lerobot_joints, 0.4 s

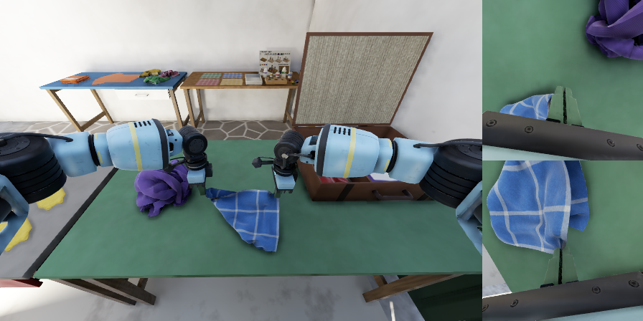R joints 110 28 -102 90 -90 77 -29, 523 -130 907, 0 1 -100, 100 1 0, 2. L joints 112 26 -105 83 97 -78 -29, 533 139 911, -8 -1 -100, 99 10 -8, 2. Torso joints 455. Base. Head 0 41. Camera 168 0 1378, 75 0 -66, 0 -100 0
{"right_j1.pos": 110.0, "right_j2.pos": 28.1, "right_j3.pos": -102.4, "right_j4.pos": 89.6, "right_j5.pos": -90.0, "right_j6.pos": 76.7, "right_j7.pos": -28.9, "right_grip.pos": 2, "left_j1.pos": 112.0, "left_j2.pos": 25.9, "left_j3.pos": -105.2, "left_j4.pos": 82.8, "left_j5.pos": 97.3, "left_j6.pos": -78.0, "left_j7.pos": -28.9, "left_grip.pos": 2, "t1.pos": 455.0, "forward.pos": 0.0, "left.pos": 0.0, "turn_left.pos": 0.0, "pan.pos": -0.1, "tilt.pos": 41.4}

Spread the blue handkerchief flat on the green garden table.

{"right_j1.pos": 118.0, "right_j2.pos": 31.0, "right_j3.pos": -99.5, "right_j4.pos": 97.7, "right_j5.pos": -83.8, "right_j6.pos": 83.1, "right_j7.pos": -24.7, "right_grip.pos": 1, "left_j1.pos": 119.0, "left_j2.pos": 31.2, "left_j3.pos": -101.7, "left_j4.pos": 95.1, "left_j5.pos": 99.8, "left_j6.pos": -83.4, "left_j7.pos": -22.1, "left_grip.pos": 4, "t1.pos": 454.5, "forward.pos": 0.0, "left.pos": 0.0, "turn_left.pos": 0.0, "pan.pos": -0.1, "tilt.pos": 41.5}
